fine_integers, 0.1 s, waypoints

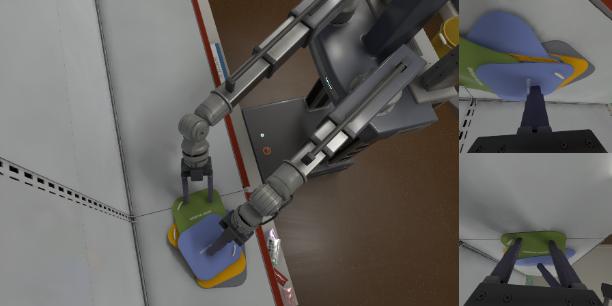R 647 345 996, 11 61 -78, -98 18 0, 56. L 643 496 1012, 61 33 -72, -48 88 0, 0. Camera 654 495 1897, -14 -28 -95, -97 25 6
64727,34470,99631,-16405,19728,5786,5645,64348,49601,101171,-5902,23076,2334,0

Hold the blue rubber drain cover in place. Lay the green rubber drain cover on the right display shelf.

64679,34440,99225,-16527,19824,5699,4989,64377,49667,100945,-5910,23073,2376,0
